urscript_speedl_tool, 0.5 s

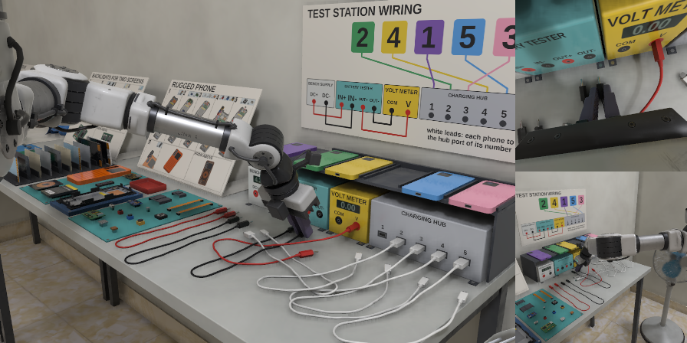R 90 391 937, 35 86 36, 71 0 -70, 11. Camera 407, 0 27 96, 100 1 0

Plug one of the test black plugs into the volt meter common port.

speedl(in_tool([0.019, 0.005, -0.028, 0.00, 0.00, 0.00]), a=5)
rq_move(254)
